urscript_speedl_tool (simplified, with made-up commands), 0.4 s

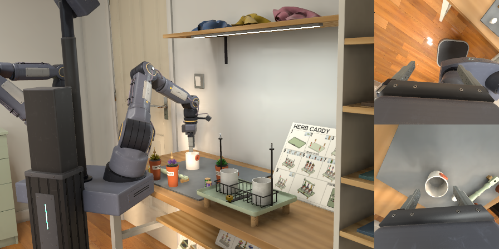R 6 448 1957, 0 100 0, -9 0 -100, 85. L -573 276 1835, 0 100 0, 92 0 -39, 110. Base. Camera 564, -1 17 99, 100 4 0

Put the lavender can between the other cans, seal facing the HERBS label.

right: speedl(in_tool([0.004, 0.001, 0.036, 0.00, 0.00, 0.00]), a=5)
right: rq_move(58)
left: speedl(in_tool([0.000, 0.000, 0.000, 0.00, 0.00, 0.00]), a=5)
left: rq_move(0)
set_base([0.000, 0.000, 0.000])
